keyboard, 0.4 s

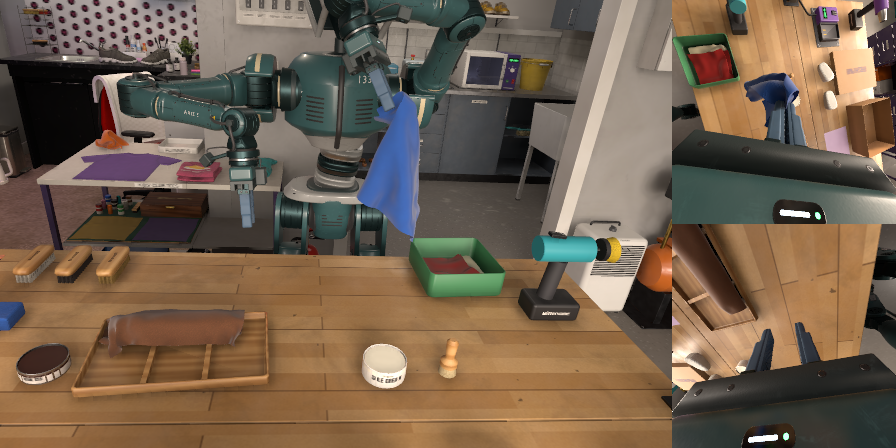R -168 432 919, 9 97 -21, -3 21 98, 31. L 105 153 851, 43 83 -35, -35 -20 -91, 3. Base. Camera 604, 2 43 90, 100 -6 0

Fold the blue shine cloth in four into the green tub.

L> a12 r5 w1 q1 l1
